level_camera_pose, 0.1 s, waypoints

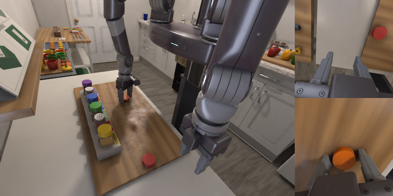R -89 465 667, 0 100 0, 53 0 85, 63. L 141 332 216, 0 100 0, -47 0 88, 47. Base. Camera 495, 4 57 82, 100 -7 0
R478616417500600500553500585063 L535583304500600500453500588047 B500500500

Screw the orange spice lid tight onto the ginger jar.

R478616417500600500553500585041 B501500500
